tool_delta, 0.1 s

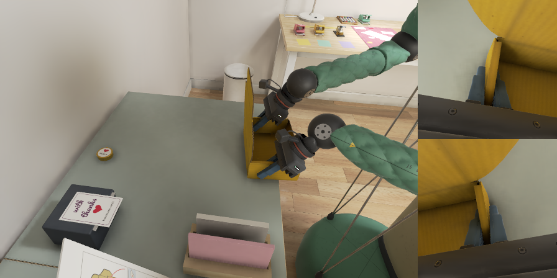R 171 548 706, -56 83 3, 4 -1 100, 9. L 163 553 496, -65 76 2, 5 1 100, 9. Base. Camera 1328, 1 65 76, 100 -2 0

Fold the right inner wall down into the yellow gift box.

R499499502499500499496 L496501504500501500491
